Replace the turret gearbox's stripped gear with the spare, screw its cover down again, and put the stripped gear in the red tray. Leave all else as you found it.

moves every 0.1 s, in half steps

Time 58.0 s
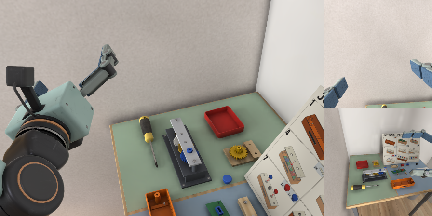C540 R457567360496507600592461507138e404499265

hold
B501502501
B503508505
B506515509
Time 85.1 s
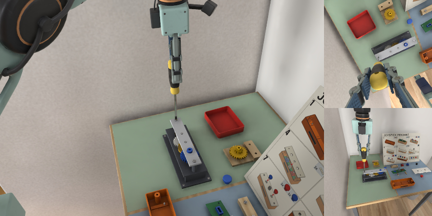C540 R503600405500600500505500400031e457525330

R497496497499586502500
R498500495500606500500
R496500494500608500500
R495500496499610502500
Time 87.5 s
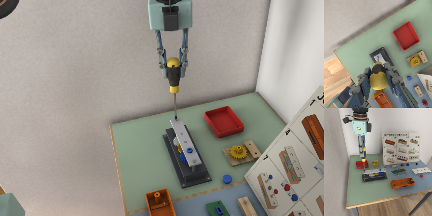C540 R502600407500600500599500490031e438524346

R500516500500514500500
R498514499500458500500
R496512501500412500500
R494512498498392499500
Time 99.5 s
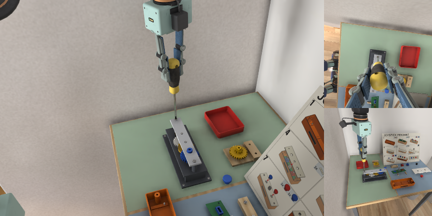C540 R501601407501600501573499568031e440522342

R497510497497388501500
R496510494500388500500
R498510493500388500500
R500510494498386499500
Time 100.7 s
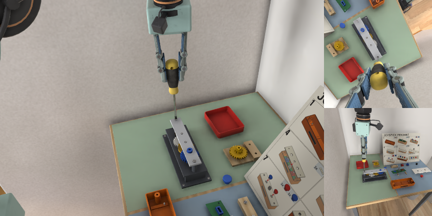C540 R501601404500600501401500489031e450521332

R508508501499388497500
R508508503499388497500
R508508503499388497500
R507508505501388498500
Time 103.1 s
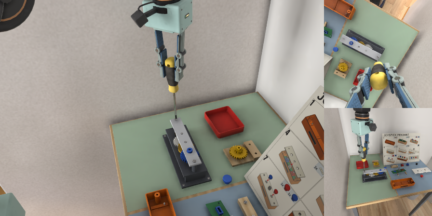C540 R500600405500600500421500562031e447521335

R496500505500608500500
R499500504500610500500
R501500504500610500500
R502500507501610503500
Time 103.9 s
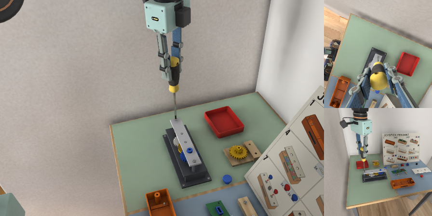C540 R501600407500600500569500572031e441522342

R506500502500608500500
R506500500500610500500
R506500500500608500500
R505502498500602500500
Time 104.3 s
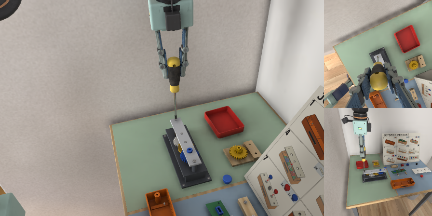C540 R502600407500600500600500499031e439523345

R503508497500564500500
R500516500500516500500
R497514501500458500500
R497514501500412500500
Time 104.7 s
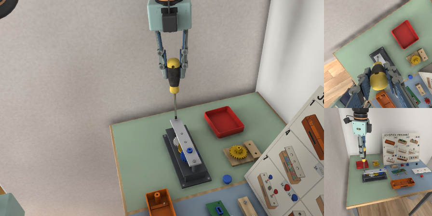C540 R502601407501600500600499503031e439523345

R496514501498392499500
R496512501498390499500
R494512498500388500500
R497512497499386502500
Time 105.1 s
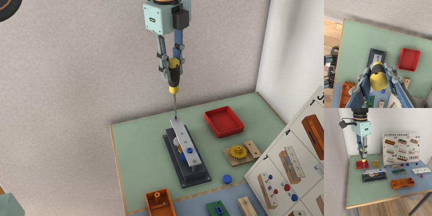C540 R501601407501600500566499575031e441522342

R497512497500386500500
R498510495500388500500
R498510495500388500500
R498510493498386499500
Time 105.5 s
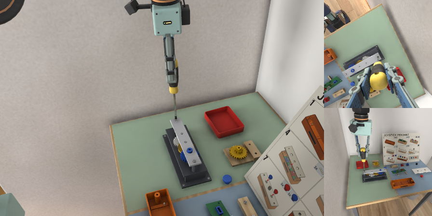C540 R500601406501600501489500599031e443521339

R500510494498386499500
R503510492497388501500
R505510493497388501500
R505510493498388499500
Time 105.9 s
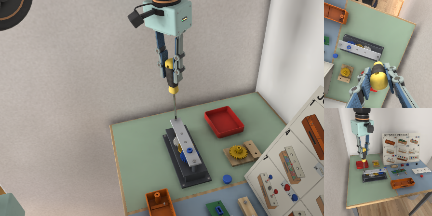C540 R500601404500600501419500558031e446521335

R505510493498388499500
R506510494498386499500
R508510496498388499500
R509510499498388499500
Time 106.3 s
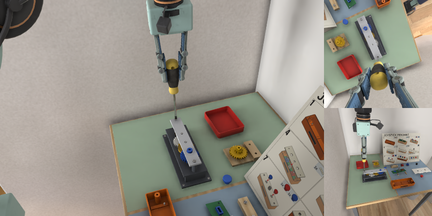C540 R501601404500600501402500479031e450521332

R508510501498390499500
R508510501499388497500
R508510503499388497500
R507510505499388497500
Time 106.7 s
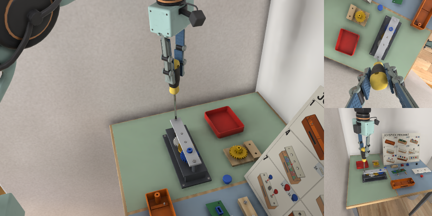C540 R503601404500600500449500414031e455524331

R506508506501388498500
R504508506501394498500
R503508503501434498500
R501508503500474500500
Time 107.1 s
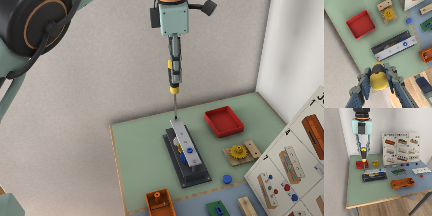C540 R503601405500600500507500400031e458526330

hold
hold
R501500498
R499492497500506500500
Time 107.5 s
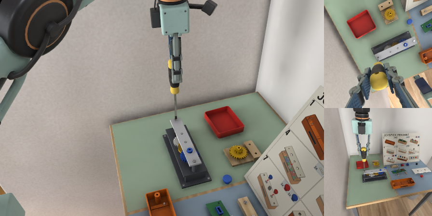C540 R503601405500600500507500400031e458526330

R498490495500546500500
R496492494500586500500
R496498494500604500500
R497500497500610500500
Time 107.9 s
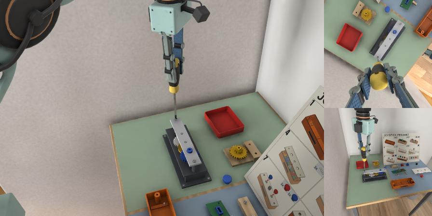C540 R502600404500600500445500416031e455523330

R494500498499608502500
R494500498499608502500
R494500498500608500500
R494500500500608500500
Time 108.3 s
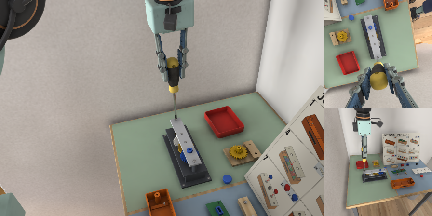C540 R501600403500600500401500483031e451521332

R493500502499610502500
R494500504499610502500
R496498505500608500500
R496498505500610500500
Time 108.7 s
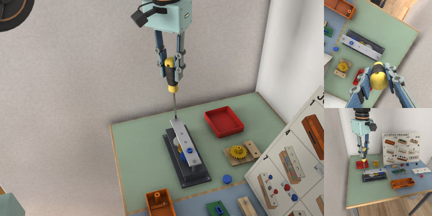C540 R500600404500600500421500562031e447521335

R496500505500610500500
R498500506500608500500
R500500506500610500500
R502500505501608503500
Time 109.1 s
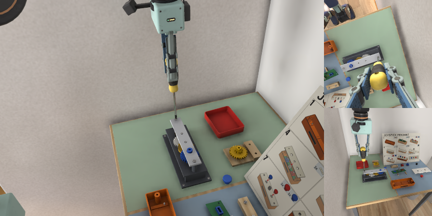C540 R500600406500600500492500600031e444521338

R502500505501610503500
R502500505500610500500
R504500506498608499500
R505500504500608500500
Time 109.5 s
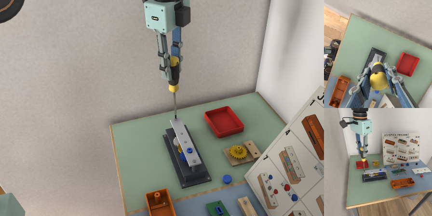C540 R501599407500600500569500573031e441522342

R506502502500610500500
R506500500500610500500
R506500500500610500500
R507500498500602500500
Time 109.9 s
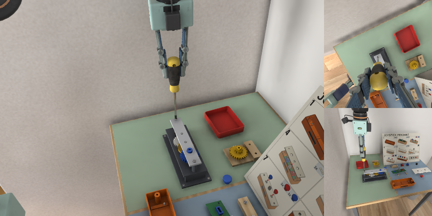C540 R502600407500600500600500499031e439523345

R503508497500564500500
R500518500500514500500
R497514501500456500500
R497514501498412499500
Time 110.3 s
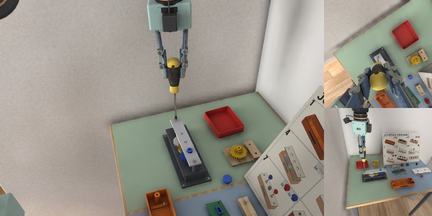C540 R502600407501600500600499494031e439523345

R496514501500392500500
R494512498500388500500
R494512498500388500500
R494512498497388501500
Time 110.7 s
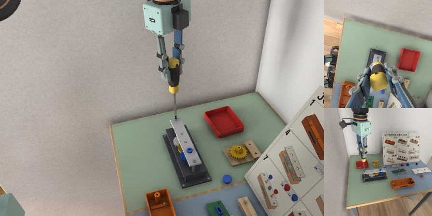C540 R500601407501600500565499576031e441522342

R497512497497390501500
R498510495499388502500
R499510491499388502500
R499510491500386500500
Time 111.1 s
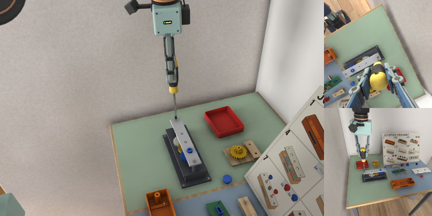C540 R500601406501600501488499599031e443521339

R501510492498388499500
R502510494498388499500
R503510492498388499500
R505510493498390499500
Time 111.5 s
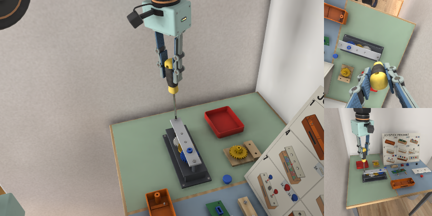C540 R500601404501600501419500559031e446520335

R506510494498386499500
R508510496498386499500
R510510497498390499500
R509510499498388499500
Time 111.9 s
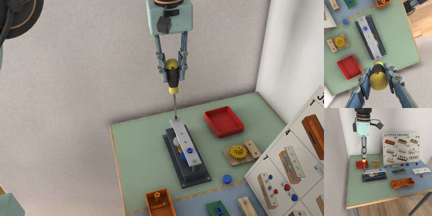C540 R501601404500600501402500479031e450521332

R508510501499388497500
R508508503499388497500
R507508505499388497500
R507508505499388497500
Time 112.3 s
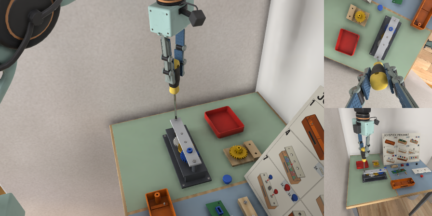C540 R503601404500600500450500413031e455524331

R505508504501388498500
R504508506500398500500
R503508503500434500500
hold
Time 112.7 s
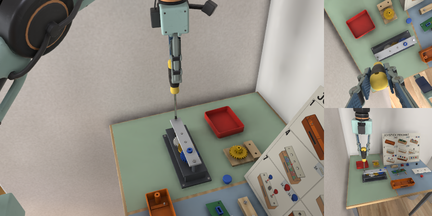C540 R503601405500600500507500400031e458526330

R502508501501494498500
hold
hold
R502500501
R502492501
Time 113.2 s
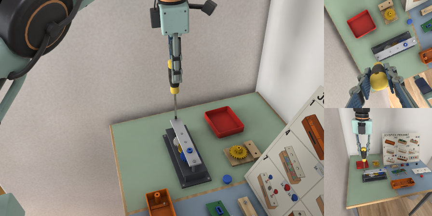C540 R503601405500600500508500400031e458526330

R500486500500502500500
R501482498500508500500
R502480494500524500500
R503480491500544500500
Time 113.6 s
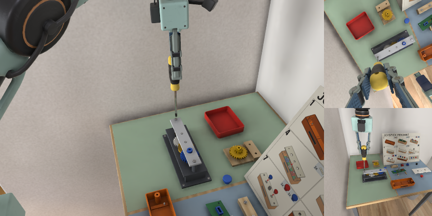C540 R503597405500600500499500400031e458525330

R503484484500568500500
R505492480500590500500
R508496477500600500500
R508498477499604502500
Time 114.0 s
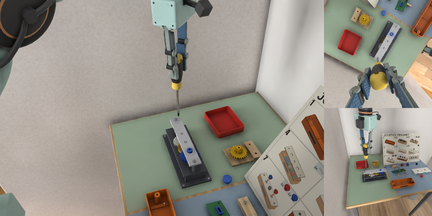C540 R505595401500600500440500420031e454522328

R506498477499606502500
R506498477499608502500
R507496475500608500500
R509498475500608500500
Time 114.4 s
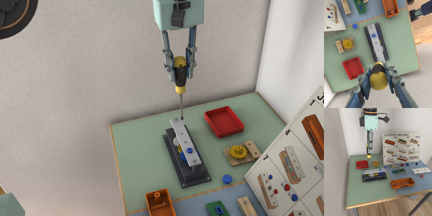C540 R506595396500600500402500478031e450519327

R508498477499608502500
R508500477499608502500
R509498475500608500500
R507496475500608500500
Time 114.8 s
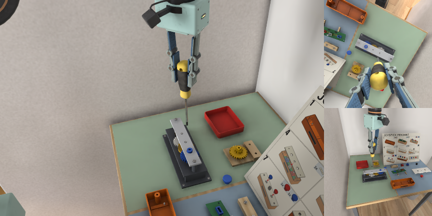C540 R508594390500600500424500565031e447516327

R506498477499606502500
R506500477499606502500
R506498477498606499500
R508496477500608500500
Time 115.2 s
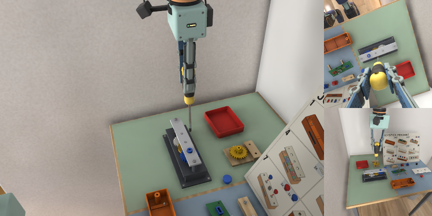C540 R509594385500600500495500600031e443514327

R508498477500606500500
R509500475499606502500
R507498475500606500500
R506498477500608500500
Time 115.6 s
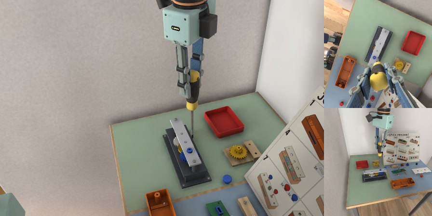C540 R511594380500600500569500572031e441513327

R506498477500608500500
R508498477499604502500
R508498477499598502500
R507498481498584499500
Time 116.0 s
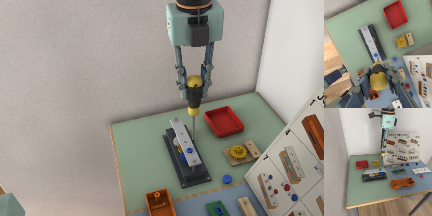C540 R512593374499600500600501503031e439512327

R505498487498562499500
R503498492500538500500
R501500496500518500500
hold
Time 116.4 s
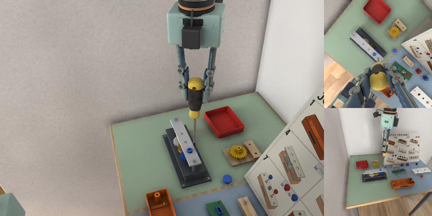C540 R513593372500600500595500470031e438512328

R500500500500500500500
R500500500
hold
R498508493
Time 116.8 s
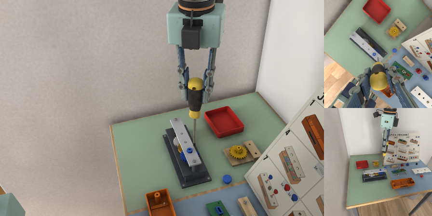C540 R513593372500600500595500470031e438512328

R498516487
R499524478
R499528478
R499526485
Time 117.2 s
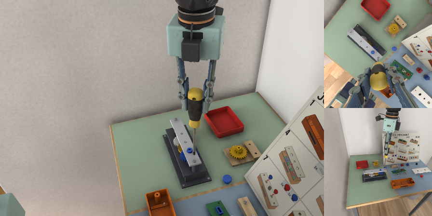C540 R512598369500600500595500470031e437511326

R498518493
R499514497
R499510497
hold
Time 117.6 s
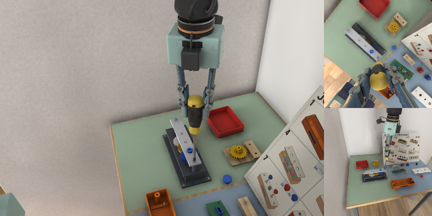C540 R512601367500600500595500470031e437511326

hold
R499508502
hold
R499508502500494500500
R497508501500456500500
